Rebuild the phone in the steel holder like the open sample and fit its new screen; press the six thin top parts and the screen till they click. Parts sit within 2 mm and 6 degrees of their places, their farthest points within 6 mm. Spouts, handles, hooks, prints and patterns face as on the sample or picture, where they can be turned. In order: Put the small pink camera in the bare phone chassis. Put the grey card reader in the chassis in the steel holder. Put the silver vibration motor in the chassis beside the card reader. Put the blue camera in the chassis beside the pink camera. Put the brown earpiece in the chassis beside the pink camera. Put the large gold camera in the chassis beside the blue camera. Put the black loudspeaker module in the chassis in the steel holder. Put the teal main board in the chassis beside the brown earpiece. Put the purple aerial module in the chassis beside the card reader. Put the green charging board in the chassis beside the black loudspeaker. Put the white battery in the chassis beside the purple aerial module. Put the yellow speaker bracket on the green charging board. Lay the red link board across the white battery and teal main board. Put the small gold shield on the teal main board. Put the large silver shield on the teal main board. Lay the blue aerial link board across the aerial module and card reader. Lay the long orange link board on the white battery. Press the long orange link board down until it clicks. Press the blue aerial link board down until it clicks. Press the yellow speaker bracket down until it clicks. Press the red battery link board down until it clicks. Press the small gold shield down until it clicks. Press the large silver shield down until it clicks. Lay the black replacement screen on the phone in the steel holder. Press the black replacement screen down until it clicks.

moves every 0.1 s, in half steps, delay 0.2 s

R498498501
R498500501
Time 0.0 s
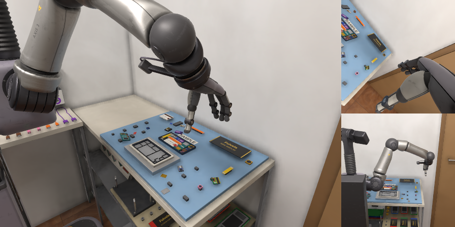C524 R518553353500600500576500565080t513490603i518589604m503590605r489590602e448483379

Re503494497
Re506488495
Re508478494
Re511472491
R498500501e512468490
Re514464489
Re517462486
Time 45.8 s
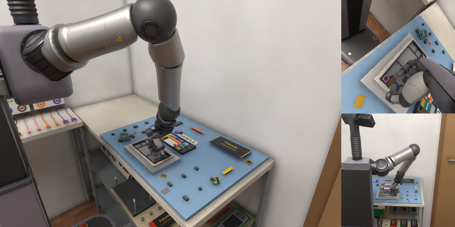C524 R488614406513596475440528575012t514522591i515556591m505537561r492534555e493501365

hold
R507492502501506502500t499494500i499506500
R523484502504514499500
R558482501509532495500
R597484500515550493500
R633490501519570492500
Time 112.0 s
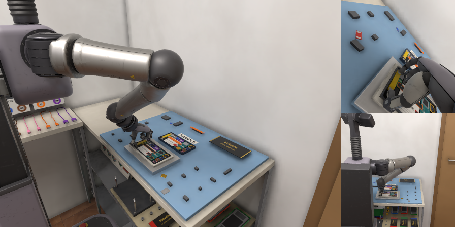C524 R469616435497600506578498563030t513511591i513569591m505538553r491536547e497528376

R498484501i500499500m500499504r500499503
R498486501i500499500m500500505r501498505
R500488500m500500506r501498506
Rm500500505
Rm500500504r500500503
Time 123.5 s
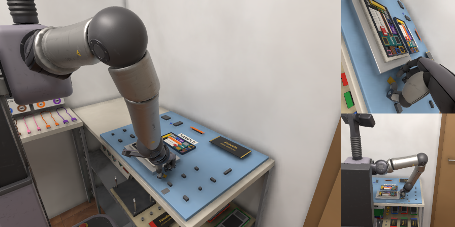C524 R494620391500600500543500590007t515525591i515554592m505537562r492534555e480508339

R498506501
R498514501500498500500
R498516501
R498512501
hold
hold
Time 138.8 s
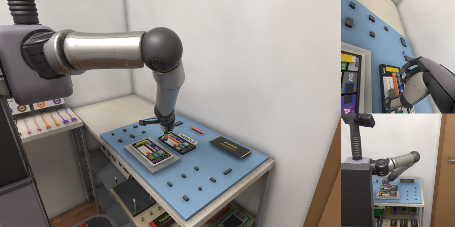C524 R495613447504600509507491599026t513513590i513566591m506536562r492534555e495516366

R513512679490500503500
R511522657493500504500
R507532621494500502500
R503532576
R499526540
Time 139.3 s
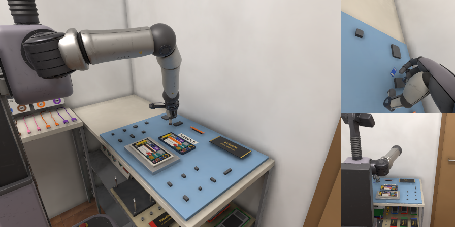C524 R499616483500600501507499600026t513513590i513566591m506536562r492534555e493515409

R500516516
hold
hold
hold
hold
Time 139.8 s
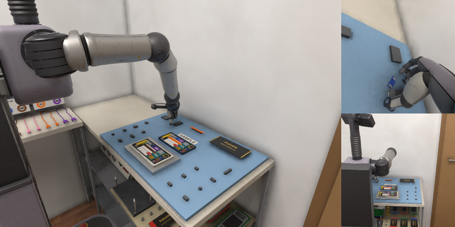C524 R499620490500600500507500600026t513513590i513566591m506536562r492534555e488520419

hold
hold
R497498497
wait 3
R497504500t500501500i500498500
R497510500t501504500i501495500
R497512500
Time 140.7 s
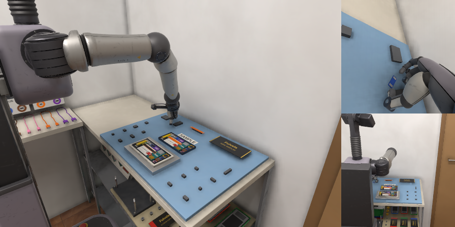C524 R499620490500600500507500600026t513513590i513566591m506536562r492534555e488521419

R498510501i501495500
Rt500502500i500495500
Ri500495500
Rt500502500i500495500
Rt500503500i500495500
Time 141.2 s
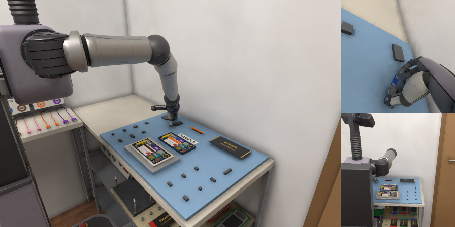C524 R499622490500600500507500600018t514517590i514560591m506536562r492534555e488523419

Rt501504500i501495500
R499494498t501504500i501495500
R499478498t500501500i500499500
R499460498t500502499i500497498
R495450491500496500500t500505498i501495497m500500498r500500498
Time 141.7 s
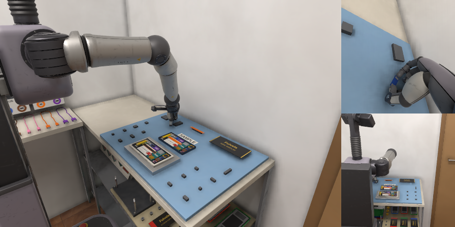C524 R499622490500600500507500600013t514520591i515554592m506536562r492534555e488522419

R491452479500492500500t500506498i501493497m500500497
R482462447498480501500r500500497
R473472414498470501500t500507497i501492496m500500497
R463484380498458501500m500500497r500500498
R456490357498450501500r500500498
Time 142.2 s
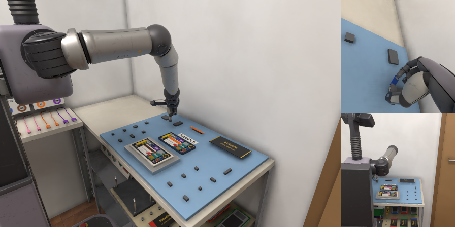C524 R498614486500600500503500600012t514521591i514555592m506536560r492534553e490514415

R452494345500444503500m500500497r500500498
R451496341500442503500
R450498339500442503500m500500497r500500498
R449500345500442503500
R454504364500450503500e494492409
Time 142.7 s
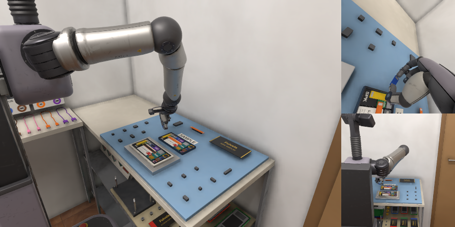C524 R490612458499600499469500595012t514521591i514555592m506536556r492534550e497511391

R462508389498458501500m500501499r500501498
R476512424498472501500
R485512457498484501500
R492510481
R496506493r500501500
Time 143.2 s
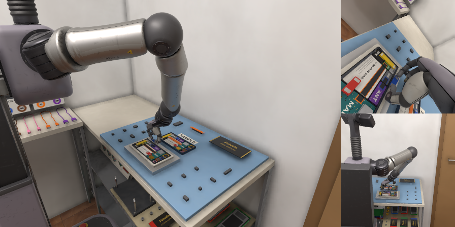C524 R482613432499600499440500580012t514521591i514555592m506537553r492535548e496509372

hold
hold
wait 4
R498498504
hold
hold
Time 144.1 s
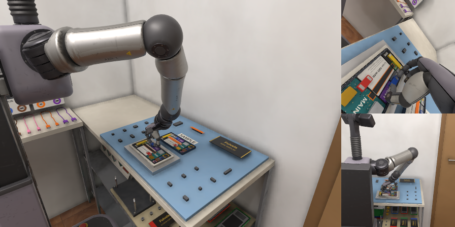C524 R481614429498600499437500578012t514521591i514555592m506537553r492536547e496510371

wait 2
R498502501499498498500
R500506503496496498500
R500508503
R500508503496498498500
Rt499507497i502492497
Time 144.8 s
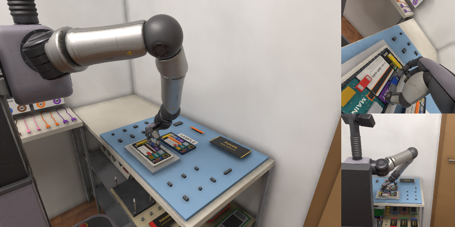C524 R481615430499600498437501577012t514521591i514555592m506537553r492536547e496510372

hold
hold
hold
R498502501t500503498i500496498
Rt501500500i499500500
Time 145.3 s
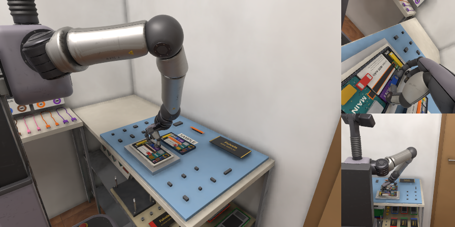C524 R481616430499600496436502577012t513521591i516555592m506537553r492536547e496510374

R498502501t500498500i499502500
R498500501t500497500i500503500
R498492501t499495500i500505500
R498482501i500507500m500499503r500499503
R504478505500506500500t500498499i499505499m500500505r500498505
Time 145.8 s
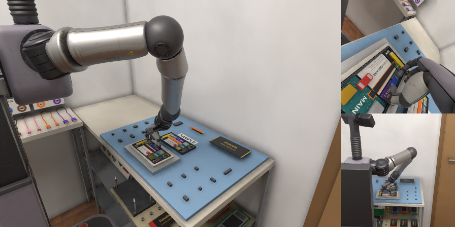C524 R481616430499600496436502577014t514520591i515556592m506537553r492536547e497511375

R514480514502516499500m500500505r500498505
R541486534503540497500m500500505r500499505
R567492556502564496500m500500505
R595496577503590495500
R614498593505606493500r500500501
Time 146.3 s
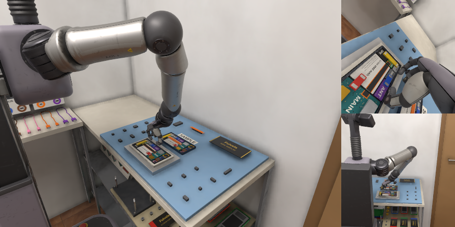C524 R484613432499600497443502582021t513516590i514562591m506537559r492534553e496508373

R624498600506618495500r500500501
R628498601507622496500
R628500601509622495500
R624504600509620495500e494524612
R608514590507606496500
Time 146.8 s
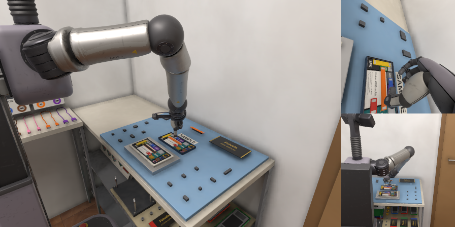C524 R507613450501600500512500599021t513516590i514563591m506537562r492534555e497510382

R587522573506586498500
R555526551506558498500
R530524530503534497500
R511516514
hold
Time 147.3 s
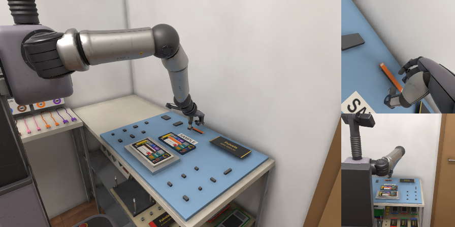C524 R528616467503600503573496568021t513516590i514563591m506537562r492534555e495516404

hold
hold
hold
R497506500t501505500i500495500
R497512500
R498512501i500495500
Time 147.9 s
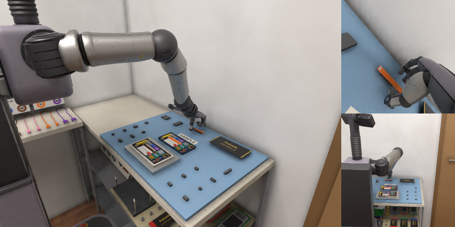C524 R530618468504600503578495563021t513516590i514563591m506537562r492534555e494518407

R498508501i500495500
Rt500501500i501495500
Rt500502500i501495500
Rt500503500i501495500
Rt500504500i500495500
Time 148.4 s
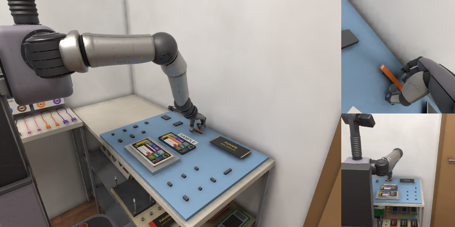C524 R530620468504600503578495563012t514521590i514555591m506537562r492534555e494520407

Ri500495500
Rt500503500i500495500
Rt500503500i500495500
Rt500503500i501495500
Rt500500499i500499499
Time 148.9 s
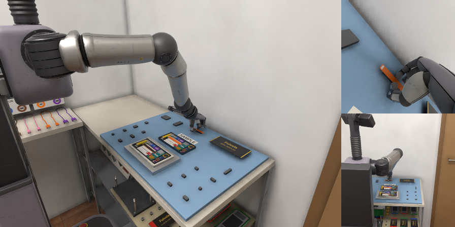C524 R530620468504600503578495563004t514526591i515548592m506537562r492534555e494520407

R497498500t501502498i501497497m500500499r500500499
R497494500t501503498i501496497m500500497r500500498
R497488500t500505498i501494497
Rt500504499i501495498m500500497r500500497
Rm500500497
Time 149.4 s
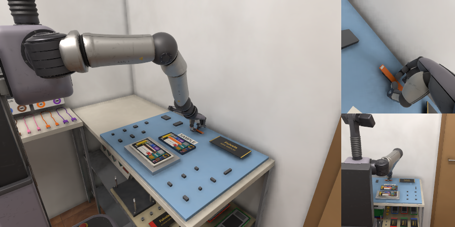C524 R530620468504600503578495563003t515527590i516547591m506537561r492534555e494520407

R498494501r500500498
Rr500501498
hold
R498498501
R498490501m500500499
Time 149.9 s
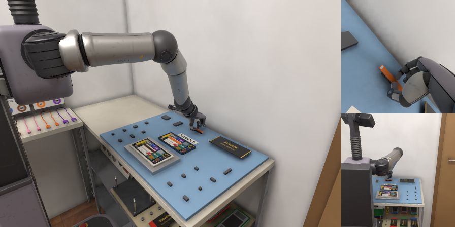C524 R530619468504600503578495563003t515526591i516546592m506537557r492534551e494519407

R498476501r500501499
R496466498500504500500m500500498
R491464495501510502500i500496498
R480470485501528502500t500503498
R465480474501554502500t500503499e499478496
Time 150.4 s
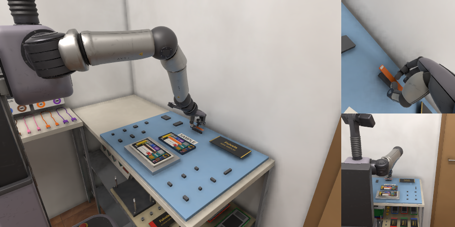C524 R530615468504600503578495562003t515526591i516546592m506537556r492536549e494516407

R450488461501582504500i501497498m500500501e498490501
R437492449501606504500
R427496441499618506500r500499501
R422498437498626504500
R422498437497628505500m500500501
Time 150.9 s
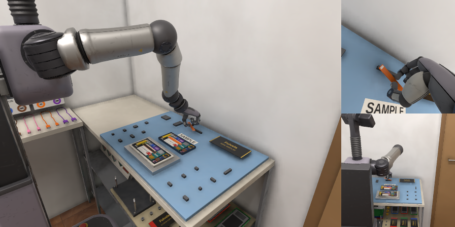C524 R522612462503600503598496517003t515526591i516546592m506537556r492536549e494512406

R422498437495628504500
R422498437497628503500
R422500437497630503500
R420500439497630503500
R422500437497630503500
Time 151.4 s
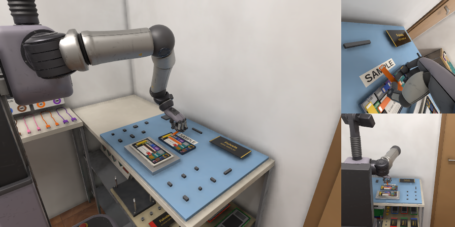C524 R506612449502600501574499433003t515526591i516546592m506537557r492535550e492515411

R422498437496630501500
R423498439496630501500
R423498439496630501500
R425500440494628499500
R430502444494618499500
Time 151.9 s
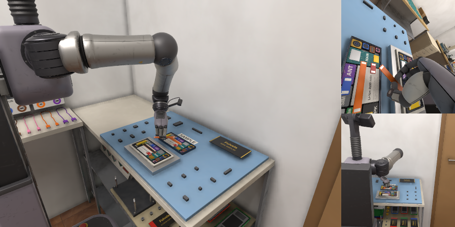C524 R490612436500600498492498400003t515526591i516546592m506537557r492535550e494520406

R440504453494602499500
R455506465497576500500
R472508479497548500500
R484508490
R493506498
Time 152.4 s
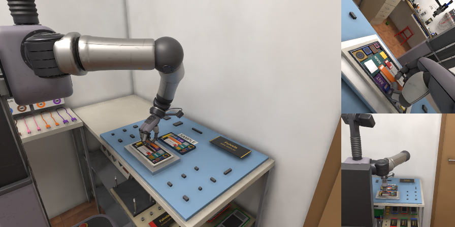C524 R478613425499600496427496432003t515526591i516546592m506537557r492535550e497522391

hold
hold
hold
R498502501504498502500
R498506501507496502500
R498508501507496502500
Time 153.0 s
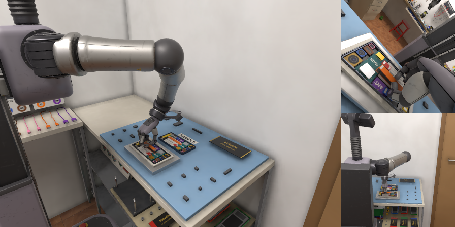C524 R477614425498600496423496437003t515526591i516546592m506537557r492535550e498523389

R497508500
R497506500503500500500
hold
hold
hold
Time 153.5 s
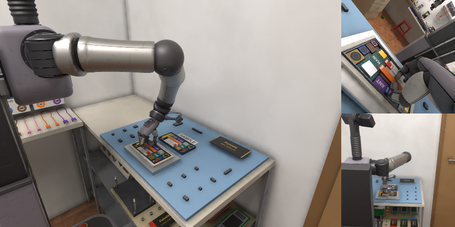C524 R477616425497600499424497435003t515526591i516546592m506537557r492535550e498524388

R498500501t500502499i500498499
R498502501t500501500i500499500
Rt500499500i500501500
R498498501t500497500i500502500
R498484501t500496500i500503500
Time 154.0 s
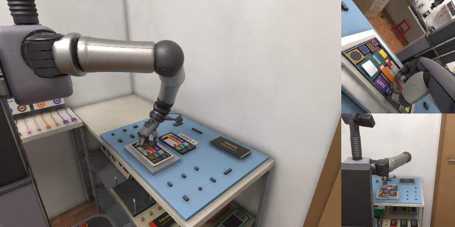C524 R477616425497600499424497435003t515526591i516546592m506537557r492535550e498524388

R498470501t500497500i500503500
R498462501t500501500i499504500m500500502r500500502
R498466501499500498500t500503500m500500504r500499503
R501474504500500497500m500500504r500499504
R501484504501500494500t500502500m500500503e502494493
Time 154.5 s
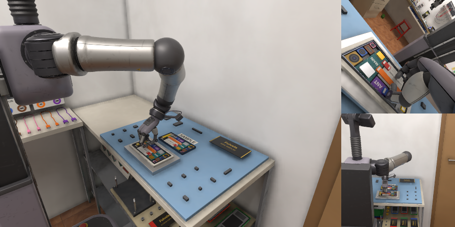C524 R477613425497600500424498435007t515523591i516550592m506537557r492535551e498522387

R501490504m499500502r500500502
R500496503
Rr500500501
Rm500500501
hold
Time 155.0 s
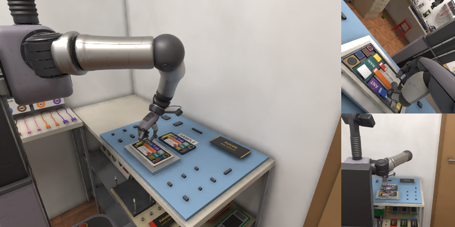C524 R478609425500600500424500435005t515526591i515552592m505537562r492534555e498520386

hold
Rt503502501i500503501m500500501
Rt520511501i499515507m499502514r500499506
Rt535525495i501545505m498523537r499507528
Rt536539484i504556495m498566538r496541545
Rt520546474i507550483m499584514r494579528
Rt500540474i507528483m500572487r495579502
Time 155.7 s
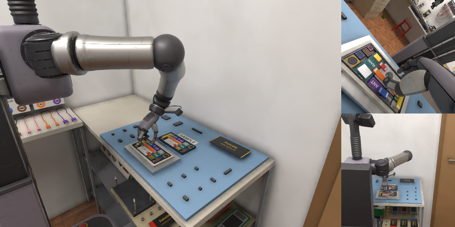C524 R478609425500600500424500435010t541540591i514580601m504545589r491534572e498521386

Rt493525481r497550484
Rt494511491i501501500m501511490
Rt498496502i495482516m500483511r500497502
Rt495482511i492454525m499439516r502463514
Rt485470512i493432519m501415488r504427499
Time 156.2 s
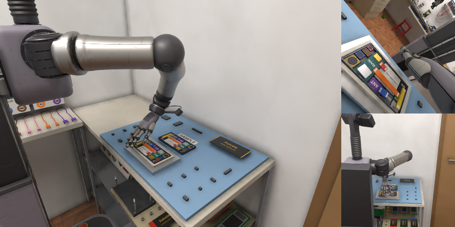C524 R478609425500600500424500435024t551585562i521618584m504627588r486617587e498520386

Rt475462503i497443508m502430463r505426468
Rt475469496m503466460r505453459
Rt482478494i501486498
Rt491489497i500495499m500499493
Rt496495499i500496499r500499495
